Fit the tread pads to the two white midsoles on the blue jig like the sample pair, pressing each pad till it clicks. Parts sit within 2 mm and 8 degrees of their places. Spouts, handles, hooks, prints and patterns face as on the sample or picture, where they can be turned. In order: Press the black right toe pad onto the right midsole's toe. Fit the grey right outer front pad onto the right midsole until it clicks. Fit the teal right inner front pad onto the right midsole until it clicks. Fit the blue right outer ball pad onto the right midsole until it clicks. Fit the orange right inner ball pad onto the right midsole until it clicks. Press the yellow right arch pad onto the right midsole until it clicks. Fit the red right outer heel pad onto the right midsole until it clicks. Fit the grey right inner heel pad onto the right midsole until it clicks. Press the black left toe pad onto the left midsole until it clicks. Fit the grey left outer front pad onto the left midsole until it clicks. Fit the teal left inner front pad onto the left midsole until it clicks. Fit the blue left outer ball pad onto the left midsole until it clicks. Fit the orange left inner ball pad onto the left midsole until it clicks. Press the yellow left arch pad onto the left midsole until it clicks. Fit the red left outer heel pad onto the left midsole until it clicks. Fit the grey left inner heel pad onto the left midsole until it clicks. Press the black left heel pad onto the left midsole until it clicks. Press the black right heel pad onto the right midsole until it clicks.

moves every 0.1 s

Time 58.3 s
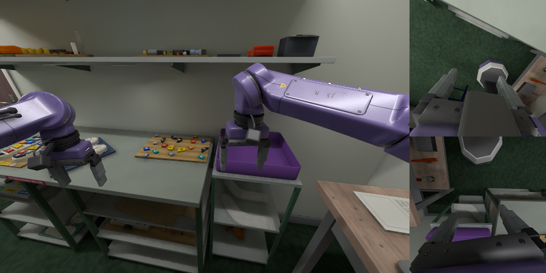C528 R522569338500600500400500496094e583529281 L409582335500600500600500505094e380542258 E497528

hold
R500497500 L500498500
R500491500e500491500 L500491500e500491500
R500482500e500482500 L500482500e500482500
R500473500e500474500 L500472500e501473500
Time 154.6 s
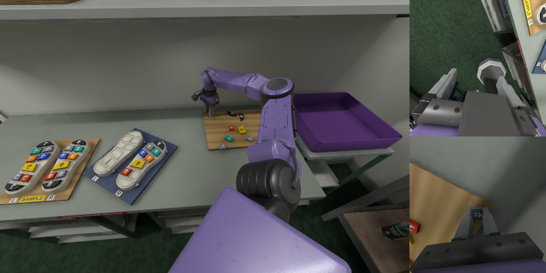C549 R503640420500600500430500571024e553568355 L360575230500600500558500581094e403536159 E446548

R498479497500501500500
R494467492500503500500
R484462479500507500500
R473464464500511500500
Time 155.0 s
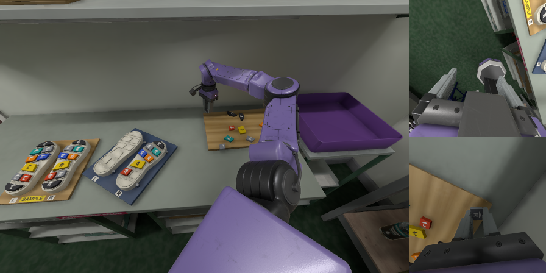C549 R500630417500600501433499574024e555567354 L360575230500600500558500581094e402536159 E446548

R461474448500515500500
R453485438499519500500
R448493432499521500500e497499501
R447498429499522500500
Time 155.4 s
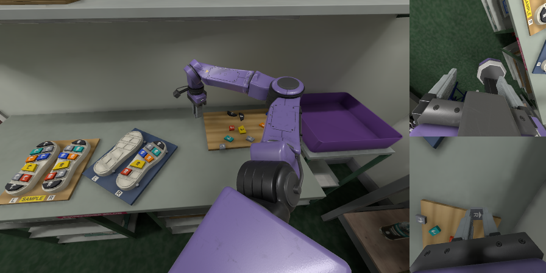C549 R485625398500600501450499586024e557566353 L360575230500600500558500581094e403535159 E446548

R446500428499522500500
R446500428499522501500
R446501428499522501500
R446501428499522501500
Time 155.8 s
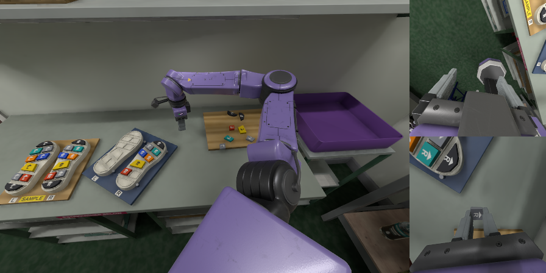C549 R468624375500600501472499596024e550562355 L360575230500600500558500581094e403535159 E446548

R446501428499522501500
R445501428499522501500
R445501428499522501500
R445501428499521501500
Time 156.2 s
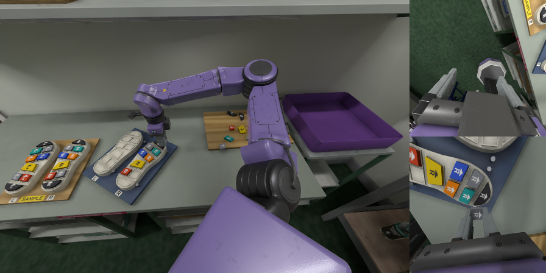C549 R451624352500600501497499600024e535556356 L360575230500600500558500581094e403535159 E446548

R447501429499521501500
R449501432499520501500
R456502439499518501500e444498491
R462503449499515501500
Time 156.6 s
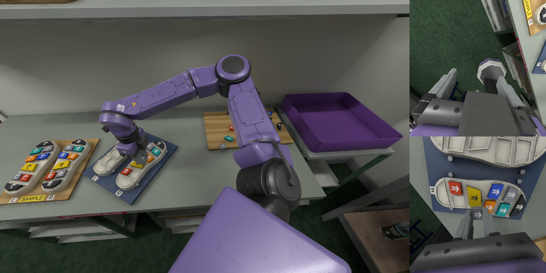C549 R435625332500600501518499598024e516552354 L360575230500600500558500581094e403535159 E446548

R473505463499511500500
R481508475499508500500
R490510486
R495510493
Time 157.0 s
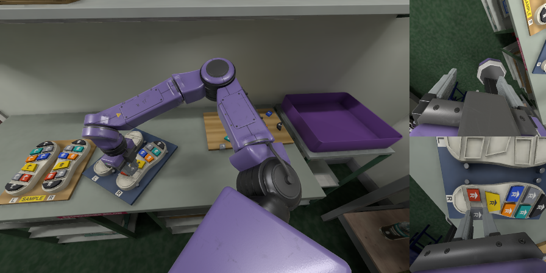C549 R429627323501600500527499596024e506553352 L360575230500600500558500581094e403536159 E446548

R498508498
R500506500
R500504500
hold
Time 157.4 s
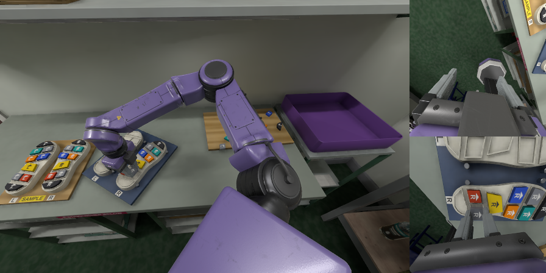C549 R429629323500600500527500596025e505554352 L360575230500600500558500581094e403536159 E446548

R500501500
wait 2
R501503500
R501506500
R501509500
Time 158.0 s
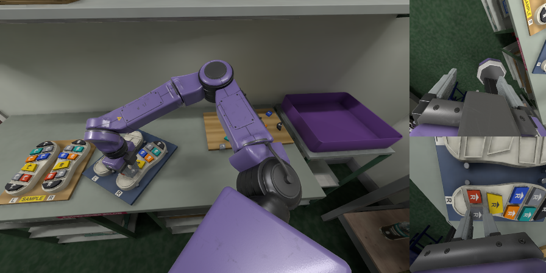C549 R429630323500600500527500596025e505555352 L360575230500600500558500581094e403536159 E446548

R501510500
R500511500
R500511500
R500512501
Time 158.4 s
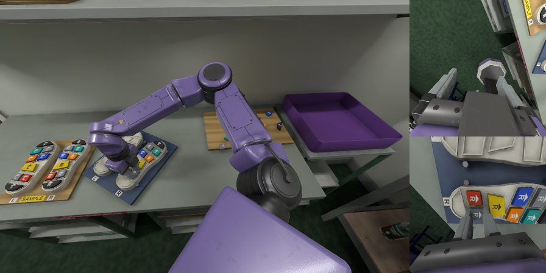C549 R429633323500600500527500596025e504556352 L360575230500600500558500581094e403536159 E446548

R500513501
R500516502
R499518502
hold
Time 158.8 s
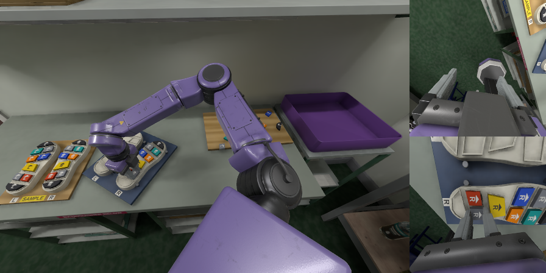C548 R428634324500600500527500596025e503557353 L360575230500600501558500581094e402536160 E446548

hold
hold
hold
R500510501
R500504501
